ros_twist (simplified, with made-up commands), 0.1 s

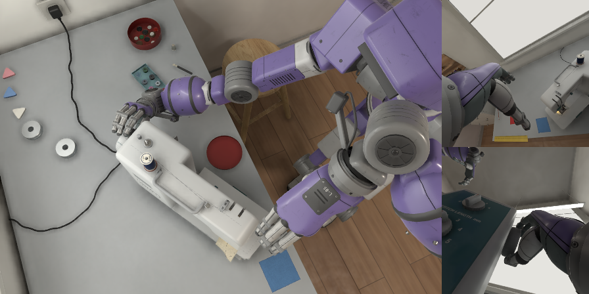R 601 -391 229, 82 55 14, -14 -4 99, 63, tips 15 9 125, 21 89 125, 3 84 125, -12 82 122. L 468 19 539, 0 0 -100, -100 0 0, 96, tips 15 12 123, 21 -106 124, 4 -106 125, -13 -107 122. Camera 619 39 1144, -20 -27 -94, -79 61 -1

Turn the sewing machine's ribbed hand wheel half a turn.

right_twist: {linear: {x: 0.002, y: 0.002, z: 0.001}, angular: {x: 0.00, y: 0.00, z: 0.00}}
right_gripper: {position: 0.048}
right_thumb: {thumb_x: -0.014, thumb_y: -0.076, thumb_z: 0.019}
right_index: {index_x: -0.004, index_y: 0.055, index_z: 0.009}
right_middle: {middle_x: 0.010, middle_y: 0.023, middle_z: -0.002}
right_ring: {ring_x: 0.000, ring_y: 0.000, ring_z: 0.000}
left_twist: {linear: {x: 0.027, y: 0.023, z: -0.073}, angular: {x: -0.11, y: -0.14, z: -0.34}}
left_gripper: {position: 0.096}
left_thumb: {thumb_x: 0.000, thumb_y: -0.020, thumb_z: 0.010}
left_index: {index_x: 0.000, index_y: 0.020, index_z: 0.010}
left_middle: {middle_x: 0.000, middle_y: 0.030, middle_z: 0.000}
left_ring: {ring_x: 0.000, ring_y: 0.030, ring_z: 0.000}
